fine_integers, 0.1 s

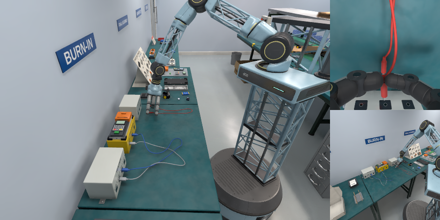R 599 -435 58, 19 1 -98, 41 91 9, 1, tips 0 -15 158, 30 109 169, 0 10 161, -30 109 169. Base. Camera 990 620 756, -35 -76 -55, -90 43 -2
59895,-43486,5799,6326,28831,792,78,0,-1455,15787,3034,10903,16861,0,954,16060,-3034,10902,16856,0,0,0

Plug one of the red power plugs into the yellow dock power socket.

61630,-38850,7306,6406,28943,1358,0,0,-1250,15681,3034,10916,16850,0,550,15849,-3034,10942,16831,4,0,-1
